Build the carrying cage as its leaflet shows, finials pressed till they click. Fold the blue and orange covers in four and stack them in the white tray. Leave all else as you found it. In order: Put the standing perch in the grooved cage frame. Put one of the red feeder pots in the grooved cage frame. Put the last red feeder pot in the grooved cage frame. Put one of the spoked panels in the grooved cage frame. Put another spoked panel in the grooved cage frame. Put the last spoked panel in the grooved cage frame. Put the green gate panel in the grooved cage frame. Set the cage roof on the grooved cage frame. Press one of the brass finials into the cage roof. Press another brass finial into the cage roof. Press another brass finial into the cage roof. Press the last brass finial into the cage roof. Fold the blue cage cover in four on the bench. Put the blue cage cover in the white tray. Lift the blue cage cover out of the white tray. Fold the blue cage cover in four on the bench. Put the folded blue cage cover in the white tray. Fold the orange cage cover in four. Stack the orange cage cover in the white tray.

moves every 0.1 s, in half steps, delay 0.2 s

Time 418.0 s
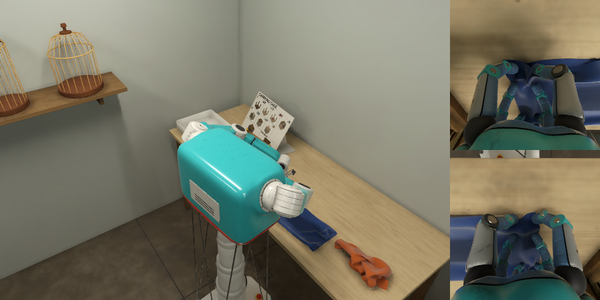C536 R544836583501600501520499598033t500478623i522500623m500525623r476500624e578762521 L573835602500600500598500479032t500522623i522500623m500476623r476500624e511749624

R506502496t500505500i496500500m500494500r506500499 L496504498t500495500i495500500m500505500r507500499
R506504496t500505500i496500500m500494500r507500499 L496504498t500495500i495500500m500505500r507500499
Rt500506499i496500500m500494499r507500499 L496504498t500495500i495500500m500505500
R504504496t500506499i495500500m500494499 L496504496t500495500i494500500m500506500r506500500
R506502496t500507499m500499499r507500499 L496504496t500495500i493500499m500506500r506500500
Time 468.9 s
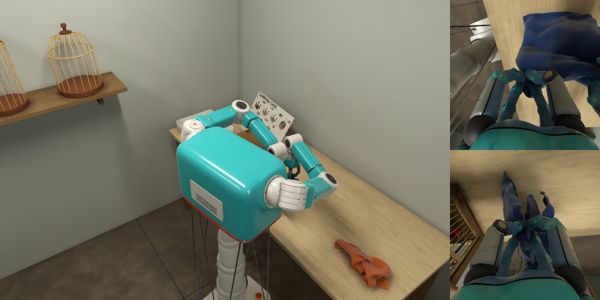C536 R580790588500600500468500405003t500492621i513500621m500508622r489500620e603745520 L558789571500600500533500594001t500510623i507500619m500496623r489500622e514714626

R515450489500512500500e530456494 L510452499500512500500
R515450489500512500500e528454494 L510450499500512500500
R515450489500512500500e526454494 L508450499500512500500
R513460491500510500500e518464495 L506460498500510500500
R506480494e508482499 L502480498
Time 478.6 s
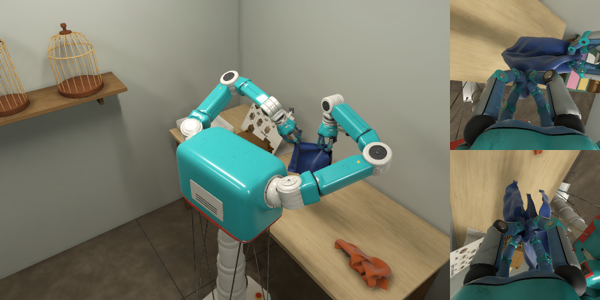C536 R605721551500600500401500483002t500493621i513500621m500508622r489500620e629684485 L577720563558582499581443517001t500510623i507500619m500496623r490500621e505676625

L496496500 B500502531
B500503536
B500504542
B500505547
R498498500 B500507552
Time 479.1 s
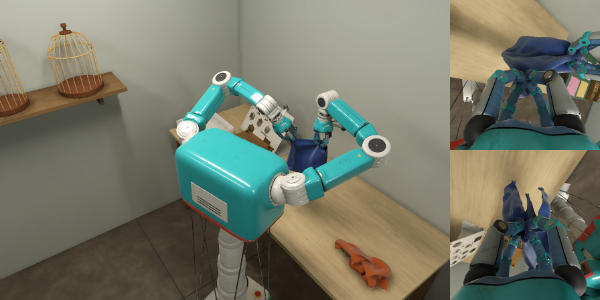C536 R601720561500600500404500473002t500493621i513500621m500508622r489500620e632684500 L571720570557582505578443526001t500510623i507500619m500496623r490500621e492676624

B500509556
B500510561
L498498500 B501512565
R498496500 B502514570
B502516572
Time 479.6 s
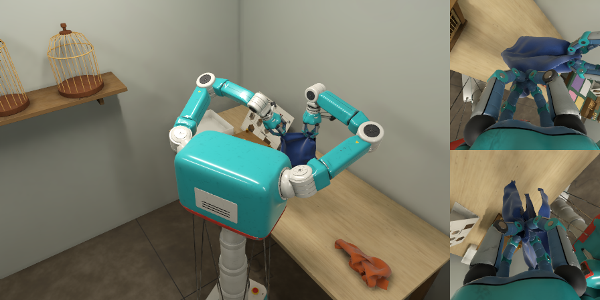C536 R591720579500600500411500454002t500492621i513500621m500508622r489500620e634684527 L560720582555582517571443541001t500510623i507500619m500496623r490500621e471676618

L498498502 B502518574
R500498498500498500500 B503520577
Lr527500480 B504523575
B503526571
B502528572
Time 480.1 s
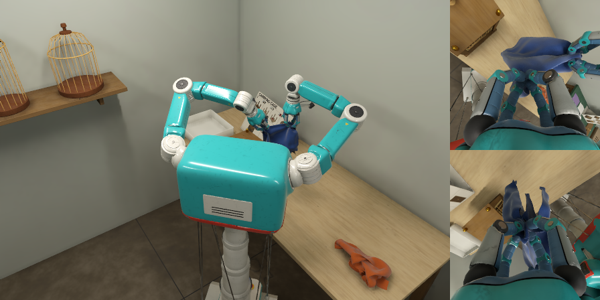C536 R570720602500600500429500429002t500492621i513500621m500508622r489500620e626684566 L540720595548582532556443560001t500510623i507500619m500496623r490500621e443676604

B502531576
B502534576
R496498504 B502537570
B501539569
B501543565
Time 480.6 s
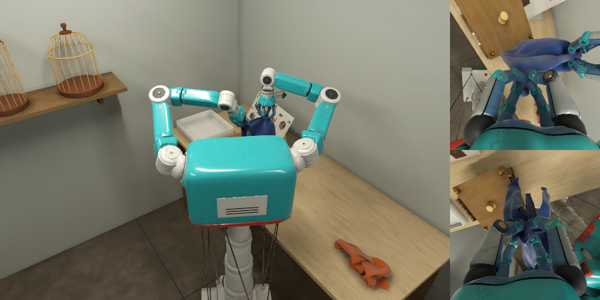C536 R541720620500600500455500411002t500492621i513500621m500508622r489500620e606685604 L514720604535582546534443575001t500510623i507500619m500496622r490500621e421676582

B501546562
B500549561
L498498500 B499551559
B499554557
B500557553
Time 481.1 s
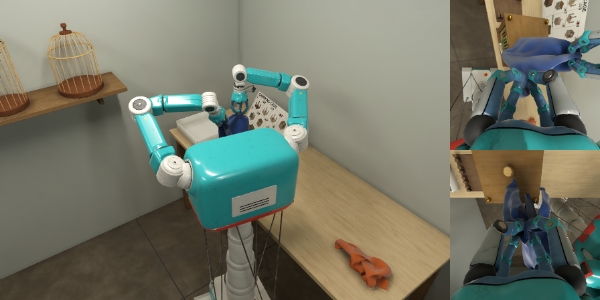C536 R508720630500600500485500401002t500492621i513500621m500508622r489500619e576684634 L488720606520582554509443582001t500510623i507500619m500496622r490500621e406676556

R500498498 B499560550
L498498500 B499562547
B498565544
B499567538
B500569542
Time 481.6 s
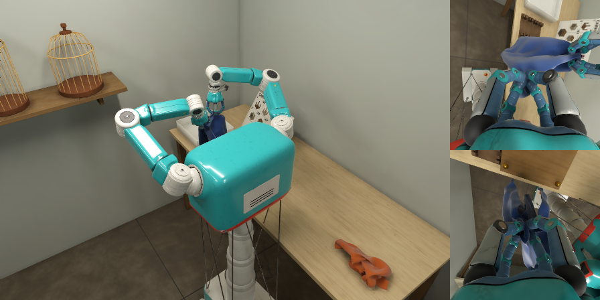C536 R480720630500600500512500401002t500492621i513500621m500508622r489500619e546685650 L466720602504582558487443581001t500510623i507500619m500496622r490500621e401676533

R504496496500500500500 B501570556
B503572556
B506573543
B508573521
R510498505 B508575509
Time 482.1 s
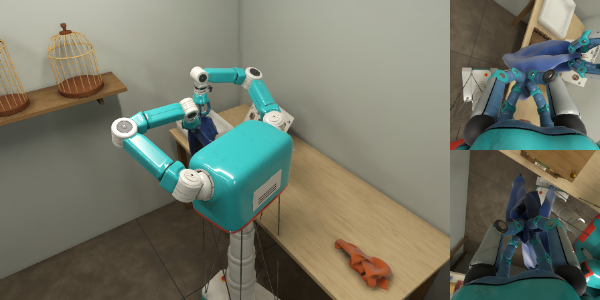C536 R461720623500600500530500405002t500492621i513500621m500508622r489500619e521684656 L453720593494582558473443578000t500510623i507500619m500496622r490500621e401676513

B507576501
B506577496
B505578492
B504578493
B507578494
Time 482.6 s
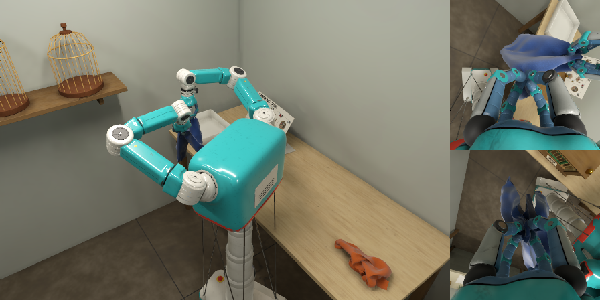C536 R452721621500600500537500407002t500492621i513500621m500508622r489500619e512685659 L446720591489582557467443575000t500510623i507500619m500496622r490500622e401676509

B514577501
B525577491
L490502505 B535576483
B544575480
R502498504 B551574479
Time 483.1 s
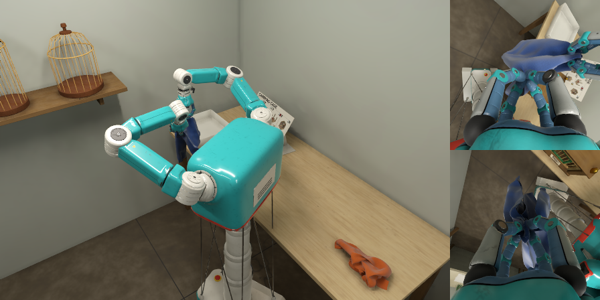C536 R444720623500600500539500408002t500492621i513500621m500508622r489500619e501685663 L439719592488581557465443574000t500510623i507500619m500496622r490500622e394676511

B558573478
B565572478
B569571478
B571570478
B573569478
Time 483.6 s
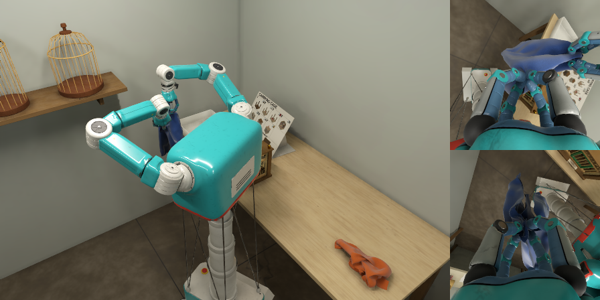C536 R420720639500600500540500408002t500492621i513500621m500508622r489500619e476684680 L415720608488582556465443574000t500510623i507500619m500496622r490500622e369676527

L504496496 B573567477
B572566477
B568565477
B563564477
B557564477
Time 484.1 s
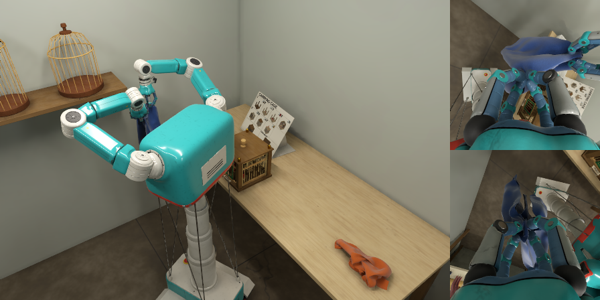C536 R389721658500600500540500408002t500492621i513500621m500508622r489500619e445684699 L385720628488582556464443574000t500510623i507500619m500496622r490500622e339676546

B549563477
B540562477
B531562477
B521562477
R506496496
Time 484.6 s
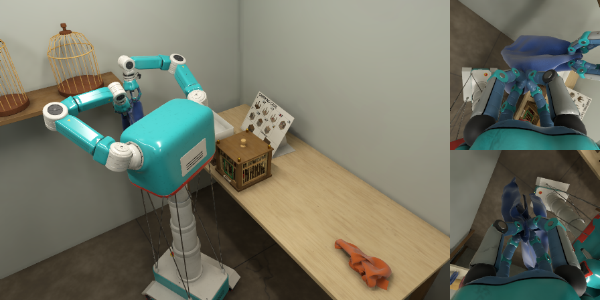C536 R369721671500600500540500408002t500492621i513500621m500508622r489500619e427684710 L364720641488582556464443574000t500510623i507500619m500496622r490500622e321676557

L506496496
hold
hold
hold
R492498497
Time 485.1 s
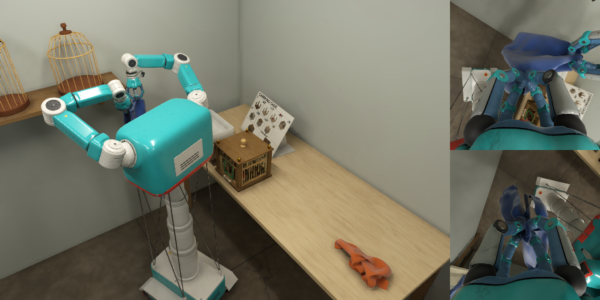C536 R374720675500600500534500406002t500492621i513500621m500508622r489500619e433685710 L368720645491582557469443576000t500510623i507500619m500496622r490500622e318676563

hold
hold
hold
hold
B500500502
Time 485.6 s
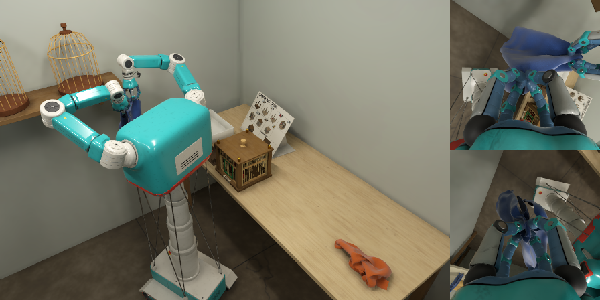C536 R371720674500600500536500407002t500492621i513500621m500508622r489500619e431684711 L365720644490582557468443576000t500510623i507500619m500496622r490500622e318676562

R500498500
hold
R506496500 L506498498
R506498504500502500500 L504498504500502500500
hold
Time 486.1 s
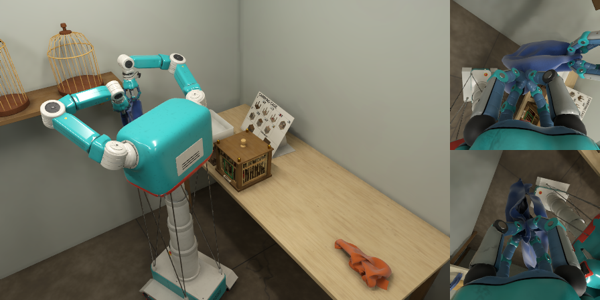C536 R370720673500600500537500407002t500492621i513500621m500508622r489500619e431685710 L365720643489582557467443575000t500510623i507500619m500496622r490500622e319676561

R502496496 L502496496500500500500
R500496494500498500500 L500496494500498500500
hold
hold
hold
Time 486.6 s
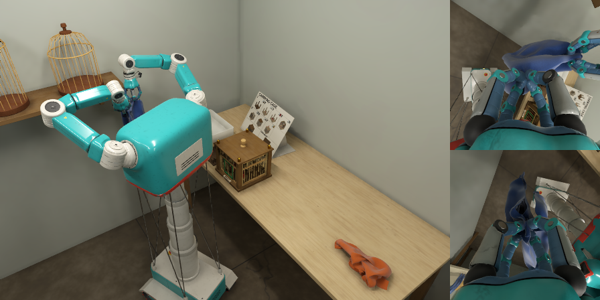C536 R371720674500600500536500407002t500492621i513500621m500508622r489500619e431685711 L365720644490582557467443576000t500510623i507500619m500496622r490500622e318676562

hold
L502498496
R500496498
hold
hold
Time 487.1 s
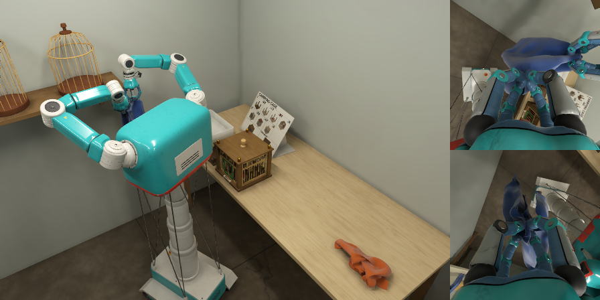C536 R370720674500600500536500407002t500492621i513500621m500508622r489500619e430685711 L365720644490582557467443576000t500510623i507500619m500496622r490500622e318676562

hold
hold
hold
hold
hold
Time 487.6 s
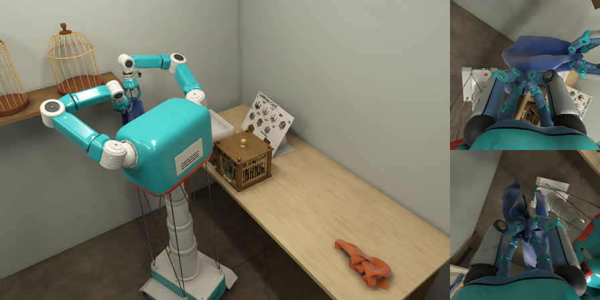C536 R370720674500600500536500407002t500492621i513500621m500508622r489500619e430685710 L365720644490582557467443576000t500510623i507500619m500496622r490500622e318676562

hold
hold
hold
hold
hold
